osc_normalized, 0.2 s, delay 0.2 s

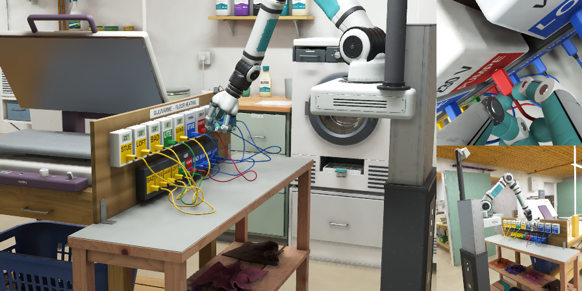R 619 -128 178, 52 15 -84, -86 9 -51, 39, tips 0 28 100, 10 5 145, 16 22 108, -16 22 108, -8 5 145. Base. Camera -346 2102 562, 38 -91 -18, -92 -39 0

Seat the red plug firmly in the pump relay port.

[0.007, 0.000, 0.003, 0.000, 0.000, 0.000, 0.51, 0.000, 0.000, 0.000, 0.001, -0.007, 0.004, 0.000, 0.000, 0.000, 0.000, 0.000, 0.000, -0.001, -0.008, 0.006, 0.000, 0.000, 0.000]
